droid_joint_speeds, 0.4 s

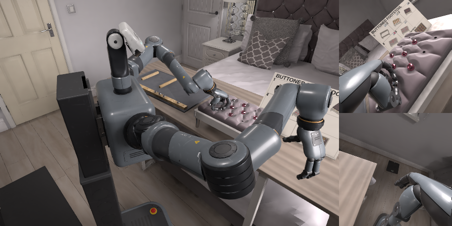R joints 102 100 -90 111 101 -96 120, 515 -393 243, 2 45 -89, 0 -89 -45, 96, tips 17 -13 122, 29 102 125, 6 107 124, -18 107 121. L joints 93 65 -92 131 54 -73 99, 533 68 140, 1 0 -100, -100 -7 -1, 8, tips 18 -30 107, 26 -65 109, 6 -45 63, -14 -43 56. Torso joints 622. Base. Camera -55 -713 767, 31 77 -56, 92 -38 -2

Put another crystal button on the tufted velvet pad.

[0.00, 0.00, 0.00, 0.00, 0.00, 0.00, 0.00, 0.00, 0.000, 0.000, 0.000, 0.000, 0.000, 0.000, 0.000, 0.000, 0.000, 0.000, 0.000, 0.000, 0.04, 0.02, 0.05, -0.02, 0.09, -0.02, -0.06, 0.86, 0.000, 0.009, 0.002, 0.000, -0.007, -0.001, 0.000, 0.001, 0.008, 0.000, 0.001, 0.008, 0.000, 0.000, 0.000, 0.000]
